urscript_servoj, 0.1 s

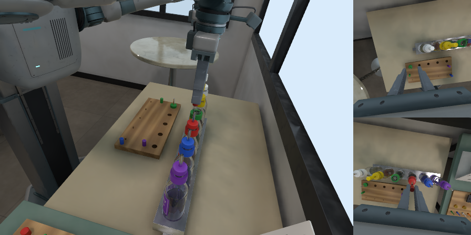R joints 109 13 -97 81 -71 90 -122, 637 -5 307, 0 0 -100, 15 -99 0, 14. L joints 112 57 -95 113 107 -98 65, 524 323 308, 0 0 -100, 15 -99 0, 39. Torso joints 704. Base. Camera 735 -447 559, -26 77 -59, 92 38 9
servoj([1.9108, 0.2263, -1.7012, 1.4148, -1.2360, 1.5726, -2.1278]) # right
rq_move(226) # right
servoj([1.9623, 0.9995, -1.6614, 1.9796, 1.8615, -1.7043, 1.1424]) # left
rq_move(177) # left
set_torso([0.704])
set_base([0.000, 0.000, 0.0000])

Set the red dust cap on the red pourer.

servoj([1.9063, 0.2257, -1.7034, 1.4140, -1.2401, 1.5688, -2.1288]) # right
rq_move(255) # right
